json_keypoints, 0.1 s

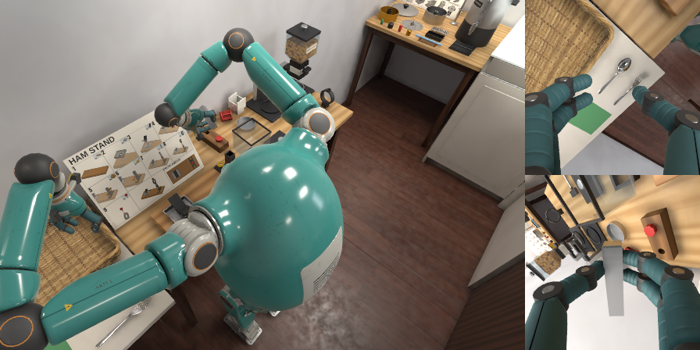R 422 -154 239, 9 -75 -66, 41 63 -66, 14, tips 0 -15 145, 12 16 146, -12 17 146. L 295 383 304, 1 0 -100, -79 -61 0, 44, tips 0 31 146, 12 -30 147, -12 -30 147. Base. Camera -301 387 1059, 40 -47 -79, -73 -68 4
{"right": {"points": [411.4, -64.7, 318.0, 415.3, -164.9, 250.0, 429.3, -143.5, 227.7], "thumb": [0.0, -14.5, 144.7], "index": [11.5, 16.3, 146.3], "middle": [-11.5, 16.6, 146.1]}, "left": {"points": [293.9, 383.8, 424.0, 269.3, 363.9, 303.8, 320.2, 402.9, 304.1], "thumb": [0.0, 31.1, 145.6], "index": [11.5, -30.2, 146.5], "middle": [-11.5, -30.1, 146.7]}, "base": [0.0, 0.0, 0.000]}

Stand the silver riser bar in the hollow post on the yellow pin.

{"right": {"points": [386.1, -49.2, 313.9, 397.0, -154.5, 256.3, 397.3, -143.4, 239.7], "thumb": [0.0, 10.7, 131.4], "index": [11.5, -4.6, 137.4], "middle": [-11.5, -3.4, 137.2]}, "left": {"points": [293.7, 383.8, 423.4, 269.2, 363.9, 303.3, 319.9, 402.8, 303.5], "thumb": [0.0, 31.0, 145.7], "index": [11.5, -30.4, 146.5], "middle": [-11.5, -30.0, 147.0]}, "base": [-0.2, -0.3, 0.000]}
